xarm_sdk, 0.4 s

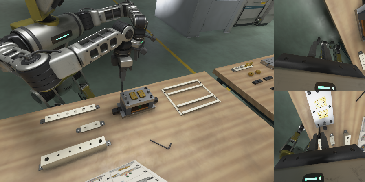R 439 -1 211, 0 0 -100, 74 -67 0, 12. L 380 270 157, 0 0 -100, 6 -100 0, 19. Base. Camera 696 -438 627, -27 66 -70, 89 45 8
right.set_servo_cartesian([438.8, -1.3, 211.2, 179.8, 0.2, 48.1])
right.set_gripper_position(91)
left.set_servo_cartesian([380.0, 270.1, 156.6, -179.8, -0.1, 3.4])
left.set_gripper_position(145)
base.move(0.0, 0.0, 0.0)

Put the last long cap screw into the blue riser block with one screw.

right.set_servo_cartesian([441.3, 5.5, 196.7, 180.0, -0.1, 49.5])
right.set_gripper_position(0)
left.set_servo_cartesian([379.9, 269.6, 156.8, -179.8, -0.1, 3.4])
